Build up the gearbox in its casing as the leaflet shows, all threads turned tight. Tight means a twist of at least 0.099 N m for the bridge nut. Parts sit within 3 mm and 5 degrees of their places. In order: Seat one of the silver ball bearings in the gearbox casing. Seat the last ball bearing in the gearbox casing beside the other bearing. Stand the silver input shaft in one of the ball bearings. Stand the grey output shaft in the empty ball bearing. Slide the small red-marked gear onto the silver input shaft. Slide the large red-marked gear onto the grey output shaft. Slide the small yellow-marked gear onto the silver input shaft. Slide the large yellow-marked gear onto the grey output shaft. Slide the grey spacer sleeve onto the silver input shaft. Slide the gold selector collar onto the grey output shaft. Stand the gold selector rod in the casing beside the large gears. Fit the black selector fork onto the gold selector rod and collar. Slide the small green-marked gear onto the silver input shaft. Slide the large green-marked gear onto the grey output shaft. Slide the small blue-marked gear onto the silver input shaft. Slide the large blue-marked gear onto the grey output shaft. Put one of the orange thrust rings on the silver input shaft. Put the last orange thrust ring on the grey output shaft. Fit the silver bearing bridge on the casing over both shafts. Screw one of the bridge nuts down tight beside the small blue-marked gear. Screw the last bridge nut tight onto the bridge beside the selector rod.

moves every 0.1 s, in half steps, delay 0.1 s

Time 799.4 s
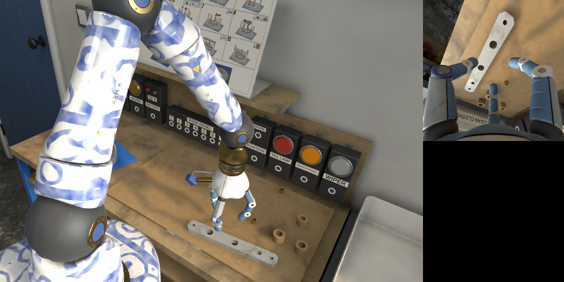C533 R521650398499600500545500589063t500460647i534520647m466520646e473524383

R528528479499498497500
R513520490
R503510497
R500504500
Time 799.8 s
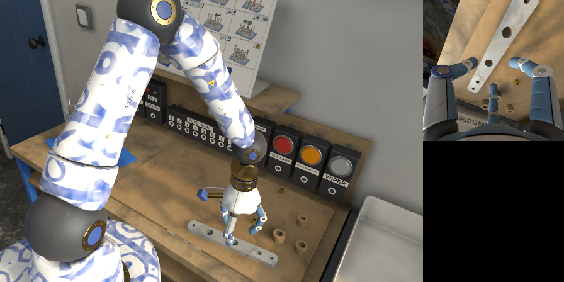C533 R525655395500600500544500590063t500460647i534520647m466520646e478527384

hold
hold
hold
R496510500
R491520501
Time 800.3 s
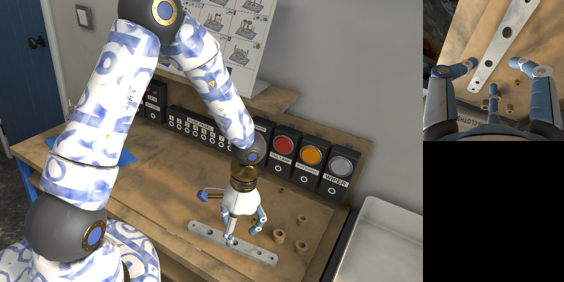C533 R525656395500600500544500590063t500460647i534520647m466520646e479527385

R492528499
R494530500
R497526501e514516514
R497520501e511512511
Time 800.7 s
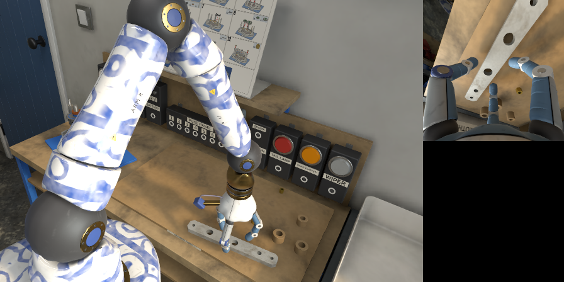C533 R524662395500600500544500590063t500460647i534520647m466520646e481529386

R500514500e509508506
R501508498e506506502
hold
hold
